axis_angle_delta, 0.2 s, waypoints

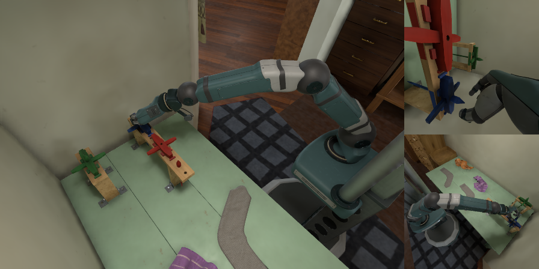R 574 601 238, 80 11 -59, -14 99 0, 23, tips 15 20 125, 15 73 126, 7 43 73. Base. Camera -32 755 854, 50 -37 -78, -59 -81 0

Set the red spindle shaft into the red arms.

position: -3.7 -0.3 1.1; rotation: -0.07 -0.11 0.99 2.1; gripper: 2.4; thumb: 0.0 0.0 0.0; index: 0.0 0.0 0.0; middle: 0.0 0.0 0.1
